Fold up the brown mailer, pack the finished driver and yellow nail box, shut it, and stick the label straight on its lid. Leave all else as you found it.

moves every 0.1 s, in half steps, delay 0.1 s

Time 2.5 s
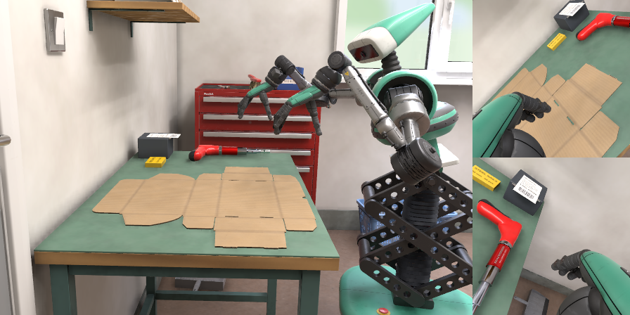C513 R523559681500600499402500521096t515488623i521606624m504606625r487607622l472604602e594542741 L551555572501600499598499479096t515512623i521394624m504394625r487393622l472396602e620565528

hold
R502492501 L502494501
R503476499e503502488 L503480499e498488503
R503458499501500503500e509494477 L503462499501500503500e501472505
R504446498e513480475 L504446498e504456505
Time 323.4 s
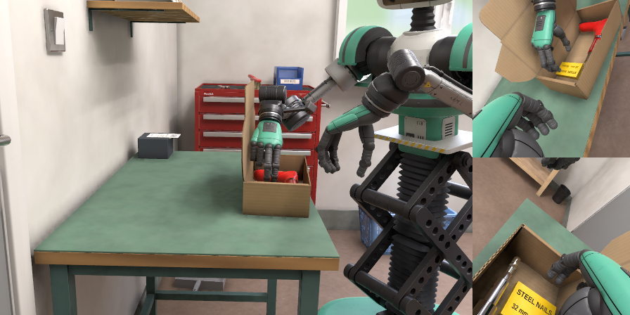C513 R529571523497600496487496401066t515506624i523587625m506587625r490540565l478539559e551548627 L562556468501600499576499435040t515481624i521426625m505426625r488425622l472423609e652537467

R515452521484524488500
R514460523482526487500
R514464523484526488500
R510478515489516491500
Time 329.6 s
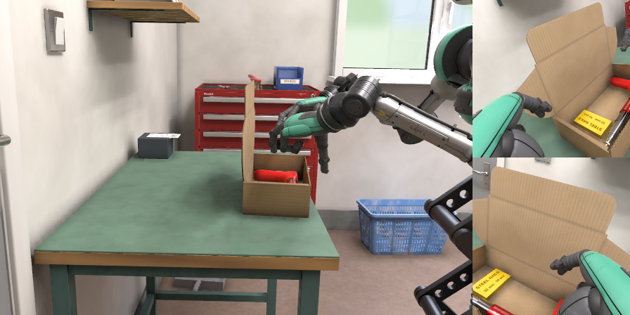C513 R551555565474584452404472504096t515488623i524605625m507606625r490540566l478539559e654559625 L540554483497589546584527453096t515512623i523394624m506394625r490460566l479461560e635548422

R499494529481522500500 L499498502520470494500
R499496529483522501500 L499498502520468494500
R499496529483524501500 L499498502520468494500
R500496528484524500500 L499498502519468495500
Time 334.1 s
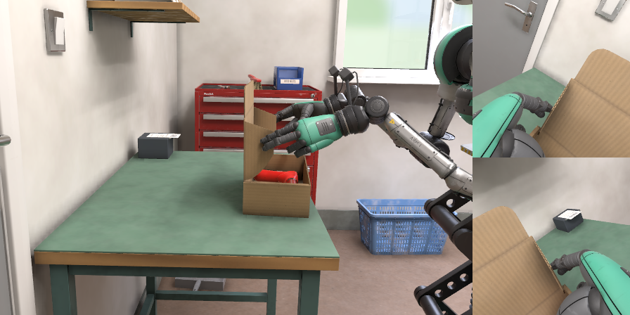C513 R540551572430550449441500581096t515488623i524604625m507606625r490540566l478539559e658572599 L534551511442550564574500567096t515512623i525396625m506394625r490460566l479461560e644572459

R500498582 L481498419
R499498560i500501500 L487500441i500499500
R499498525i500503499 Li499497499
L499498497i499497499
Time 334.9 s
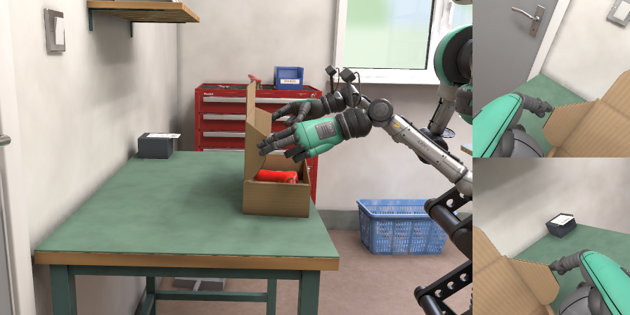C513 R540551584430550449441500581096t515488623i524602626m507606625r490540566l478539559e660570606 L532551499442550564574500567096t515512623i523395624m506394625r490460566l479461560e645570452

R501500498 L502500501
hold
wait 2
R490496508509488501500t500505501i500497500m500495500 L488496493491510504500t500489502i500506501m500505500
R480494518520478502500t500511501i500491500m500489500 L476494486481522507500t500484502i500511501m500511500e473474444
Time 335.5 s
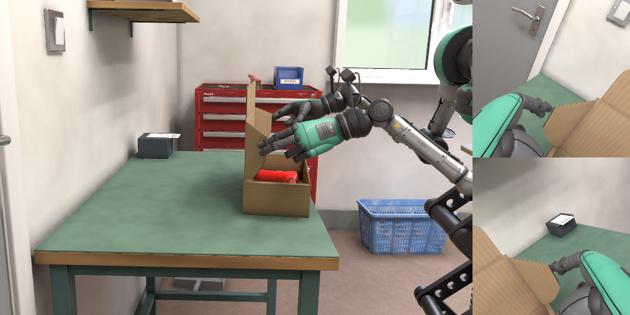C513 R539551584432551448439498579096t515489623i524600626m507605625r490540566l478539559e660570607 L531551499443551565576502565096t515510623i523396625m506395625r490460566l479461560e644570451

R474492524524472503500t500511501m500488500 L469492481476528509500t500485501i500512501m500512500
R474494524524472503500t500513500i500495498m500488500e483460571 L471492482477528507500t500489500i500511500m500512500
R477492523525472506500t500512500i500494499m500488500e484456570 L471492482477528507500t500491500i500511500m500512500
R477492523525474506500t500512500i500490500m500488500 L473492483476528509500i500510500m500512500
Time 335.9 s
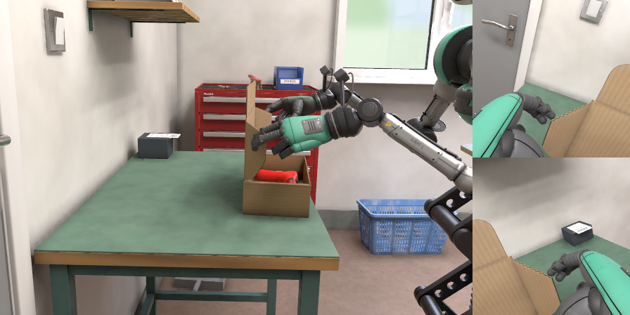C513 R534550589441559445424484563069t515505624i524590625m506589625r490540566l478539559e656562621 L525550495453559566587516547066t515492625i523412626m506411625r490460566l479461560e637562438

R477492523524474503500t500505500i500488500m500490500 L471492482478526510500t500495500i500509500m500510500
R475490522524472503500t500504500i500496500m500495500 L471490482478526510500i500504500m500505500
R477492523524472503500t500503500i500496500m500497500 L470492484478528510500t500498500i500503500m500503500
R477492523524472503500t500503500 L472490485476528509500t500497500
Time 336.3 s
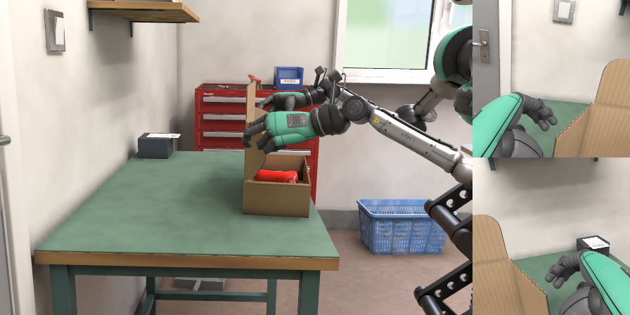C513 R529549593450567445414472544053t515512624i524581626m506580625r490540566l478539559e652552632 L519549492462567564593528525053t515488625i523420626m506420626r490460566l479461560e631552429

R480492518523472505500t500501500i500498500m500498500 L477490488477526507500t500499500i500502500m500502500
R484492511525472506500t501509499i500495499m500495499r500500499l501500499 L484492492479526508500t500491499i500506499m500505499r500499498l500500498
R489492507526474504500t500502500i500499500m500499500r500500501l501500500 L487492494478528510500t500499500i500501500m500501500r500499500l500500499
R489492507524474503500m500501500r500500501 L489492496478528510500m500499500l501500500
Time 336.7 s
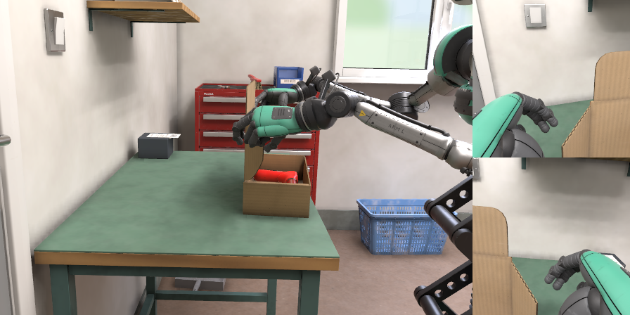C513 R526548596459575449409464520043t515518624i524576625m506576625r490540565l479539559e647543638 L516548490470575559593536502043t515483624i523425625m506424625r490459565l479461559e625543423

R489492507524474503500r500500501 L488492497478526510500t500502500r500500501l500500501
R487494506523472505500i500501500 L487492499476526509500
R488492504523472505500 L485492498476528509500
R488492504524472503500 L488492497477528507500
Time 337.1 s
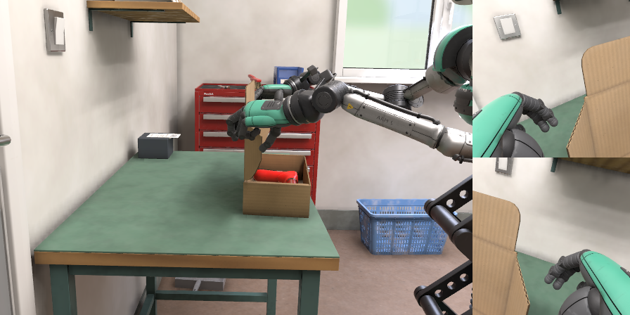C513 R524547597466582455408460496047t515516624i524578626m506578625r490540566l479539559e642538639 L513547489476583551589540477048t515484624i523422626m506422625r490459566l478461560e620538423

R488492504526472504500 L488494497479528508500
R488492504523474505500 L489492498479526508500
R493496503514484504500 L493496500485516505500
R499498502506494501500 L497496501493506503500
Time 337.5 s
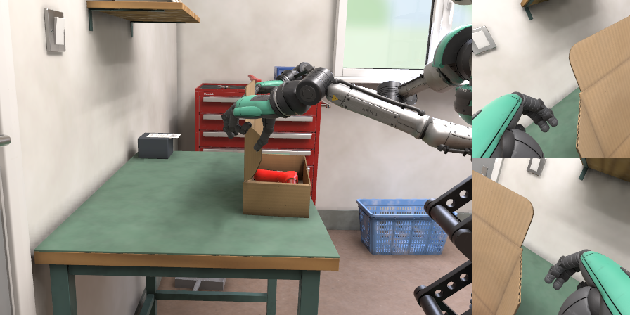C513 R521546598471588462412460474047t515516624i524578626m506578625r490540566l479539559e636535637 L511546489480588543581540457048t515484624i523422626m506422625r490459566l478461560e615535426

hold
L501498498
hold
hold
R496500476 L504500524
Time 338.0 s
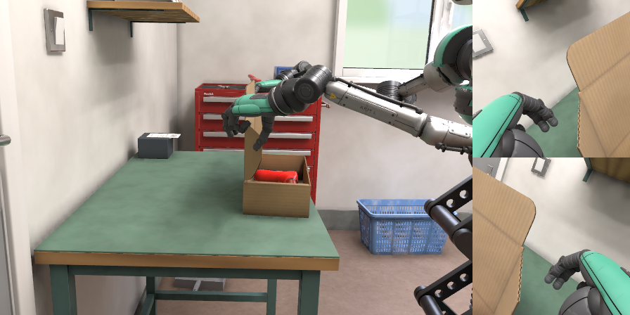C513 R522546598471588463412460473047t515516624i524578626m506578625r490540566l479539559e636535637 L511546489479588542581540457048t515484624i523422626m506422625r490459566l478461560e615535426

R492498451 L510500546
R493498438 L511500558
R495500439 L513502557
R503500441 L517502553
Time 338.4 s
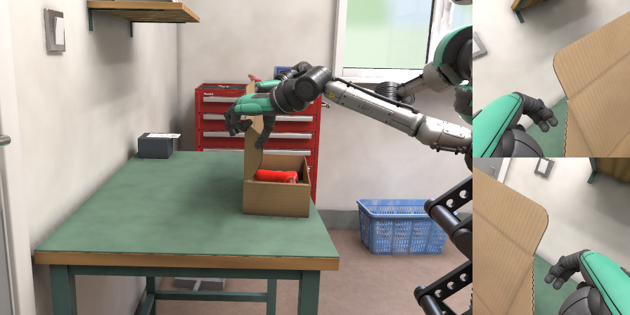C513 R520546589471588463412460474047t515516624i524578626m506578625r490540566l479539559e633537634 L512546497479588542581540457048t515485624i523422626m506422625r490459566l478461560e613537429

R514502443 L527502549e501504503
R530506455 L537506539
R538510464t502500500e523504512 L543510526
R530508478t503502500 L532508517
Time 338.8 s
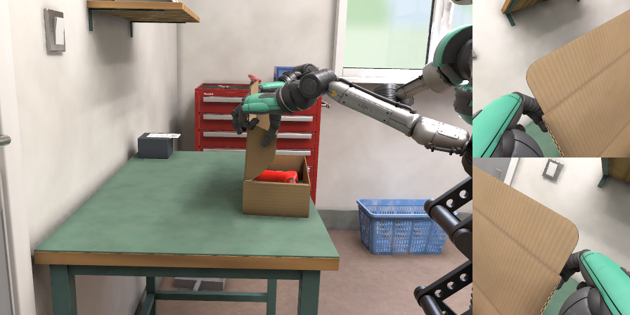C513 R524547579471588463412460474050t513514624i524578626m506578625r490540566l479539559e635538634 L518547506479588542581540457050t513486624i523422626m506422625r490459566l478461560e615538428

Lt503498500i501499499
Rt504502500
Rt505502500 L502500501t504497500
hold
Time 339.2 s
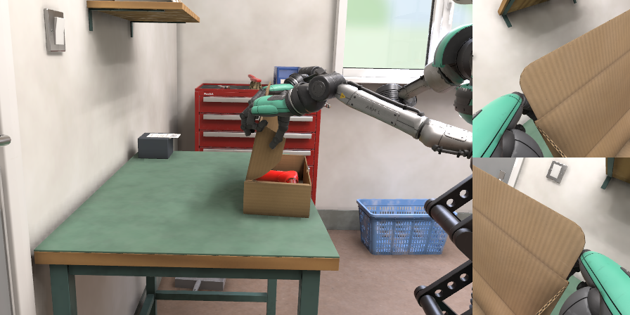C513 R526547577471588463412460474048t513515624i524578626m506578625r490540566l479539559e636538635 L521548507479588542581540457050t513486624i524422625m506422625r490459566l478461560e616538428

Rt506502500 Lt504497500
Lt504497500
Li500500501
Rt505501500 Lt504496500
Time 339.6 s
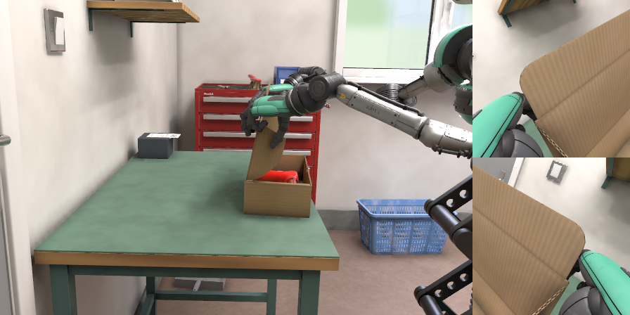C513 R526547577471588463412460474048t514515624i524578626m506578625r490540566l479539559e636538635 L521548507479588542581540457049t514486624i524421625m506422625r490459566l478461560e616538427

hold
hold
hold
R522502499 L519506500i500501500
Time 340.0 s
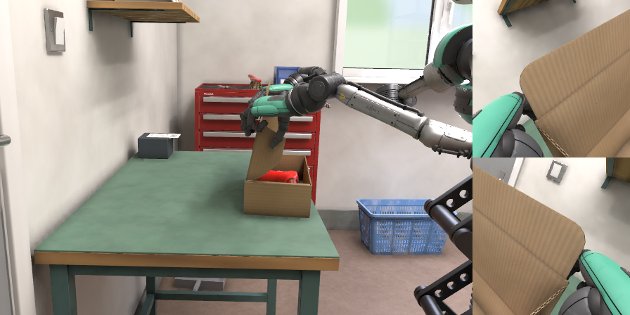C513 R526547577471588463412460474048t515515624i524578626m506578625r490540566l479539559e636538635 L521548507479588542581540457049t515485624i524421626m506422625r490459566l478461560e616538427

R539508498 L535516500
R546518497 L543522498
R544526496t503501501 L542526497
R538532495t502501501 L537534497t502500500i500500499
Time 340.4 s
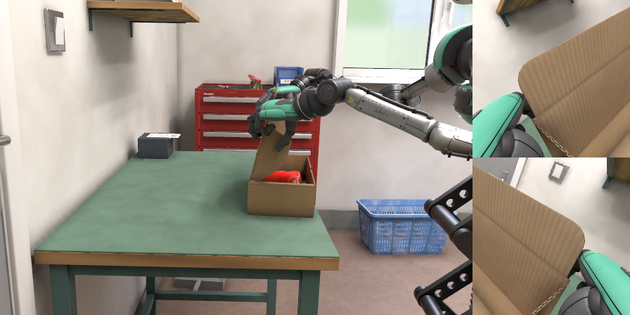C513 R533550577471588463412460474047t517516624i524578626m506578625r490540566l479539559e643539639 L527551507479588542581540457046t516482624i524422626m506422625r490459566l478461560e621539423

R533534496i501499499 L532536498i500501499
R520522498t501500500 L520524498t501501500
R508510498t500499500 Lt501502500i500503500
hold
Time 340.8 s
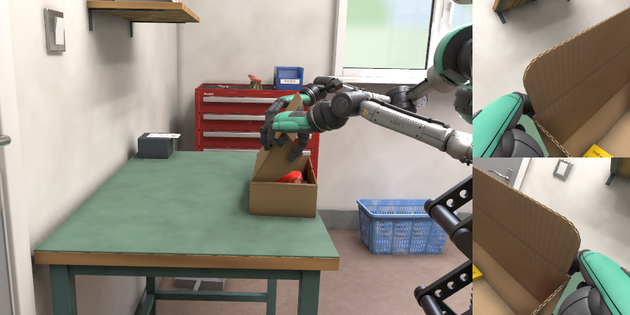C513 R539555576471588463412460474048t517516625i525580625m506578625r490540566l479539559e647540640 L533557506479588542581540457047t516482624i524420625m506422625r490459566l478461560e625539421

Lt501502500
Ri499497501 Li499503500
R502502501t500500499 L504502500i499504500
R507514500504494498500 L511512502497504498500t501501501
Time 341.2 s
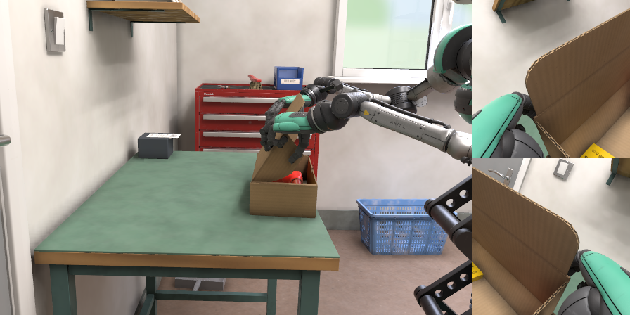C513 R539555576471588463412460474048t516515625i524579625m506578625r490540566l479539559e647540640 L533557506479588542581540457048t515484624i524421625m506422625r490459566l478461560e625539421

R513524501507488497500 L516522500492508498500
R509518501512480496500 L512518500485518498500
R502508501519474493500i499496500 L502508501480526498500i500504500
R496502500521470492500t501502500 L496502502478532498500
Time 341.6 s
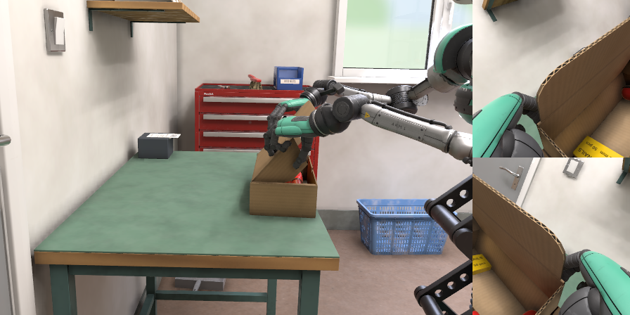C513 R541559577477591466415464462050t515514624i524579626m506578625r490540566l479539559e645538640 L535559506483591538577536447051t515487625i523421625m506422625r490459566l478461560e623538421

R496502500523468493500t501503500 L496502502476532497500t502498499
R495502501523468493500t500502500 L496502502477532495500t502497499
R495500501523470493500 L496502502477532495500t500499499
R495500501522470490500t499499500i501499499 L496504502474532496500t499500500
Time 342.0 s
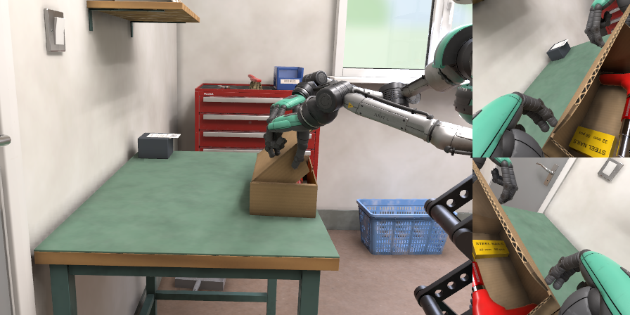C513 R540559577488597477425476439046t516516624i523577626m506578625r490540566l479539559e637535638 L535560506493596525563524426047t517484624i523423625m506422625r490459566l478461560e616535425

R496502500522470490500i501500499 L496504502474530496500i501501500
R494502499524470491500 L496504502474530496500t499500500
R496502500524470491500i500501500 L496506502474530496500t499500500
R496500500524470491500 L496506502474530496500i501500501
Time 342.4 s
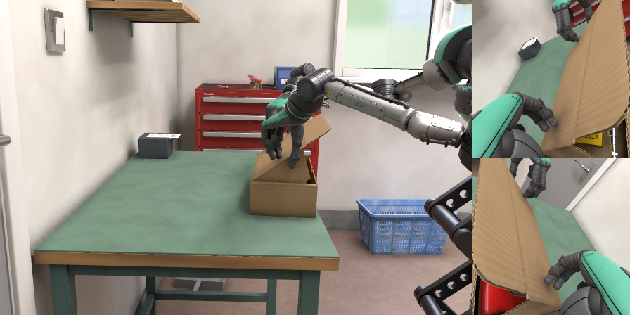C513 R540560577498600492439492421047t515515624i524577625m506578625r490540566l479539559e628532633 L534561506499600509545508411047t516485624i524423625m506422625r490459566l478461560e608532432

R497504498524472491500 L496508502474528493500
R500518496525480489500i500501500 L502520501472520492500i501500500
R505528496523490488500 L506532501474510493500
R505522496517496491500 L506528501481502496500i500499500
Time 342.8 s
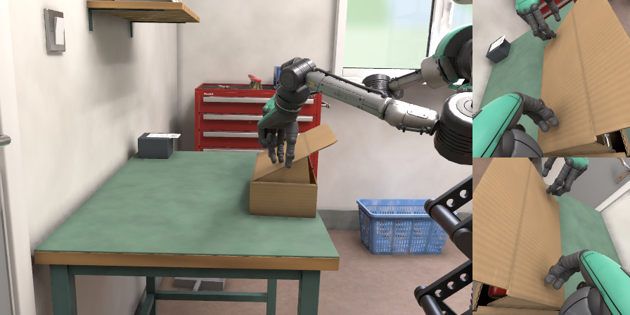C513 R540563577505599509454510412048t515515624i524578625m506578625r490540566l479539559e621529627 L534563506504599491529490405048t515485624i525422626m506422625r490459566l478461560e602529439

R503508499507500497500 Li499500500
hold
R500498500
hold
